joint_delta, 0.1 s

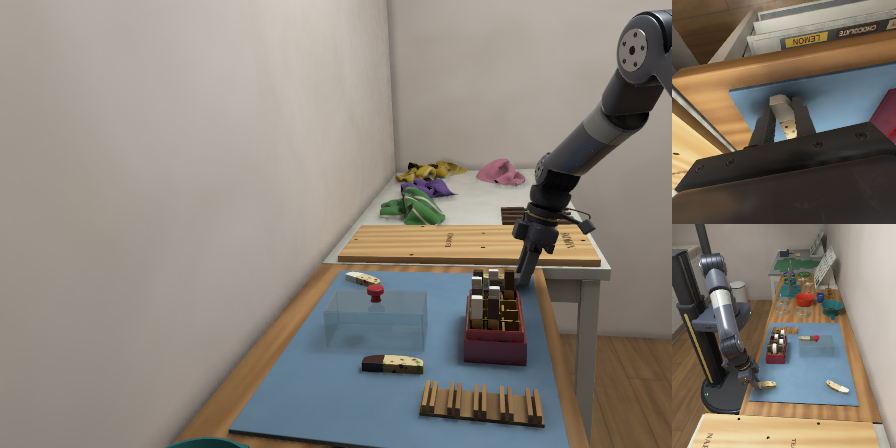R joints 61 61 64 20 53 -87, 395 -474 31, 27 8 -96, -24 97 1, 26. Torso joints 505. Base. Camera 360 604 463, 37 -89 -27, -93 -36 -8

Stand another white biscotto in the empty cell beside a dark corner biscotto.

R508473523544513564498 B500500500
